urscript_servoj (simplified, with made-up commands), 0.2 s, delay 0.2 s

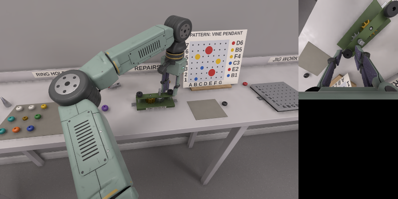R joints -37 103 75 91 76 105 163, 737 -94 71, 0 0 -100, 66 75 0, 38. Torso joints 557. Camera 240 0 445, 76 0 -66, -1 -100 0
servoj([-0.6418, 1.8039, 1.3030, 1.5915, 1.3210, 1.8283, 2.8450])
rq_move(175)
set_torso([0.557])

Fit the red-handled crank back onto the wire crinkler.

servoj([-0.6512, 1.8543, 1.2756, 1.5373, 1.2808, 1.8654, 2.7559])
rq_move(166)
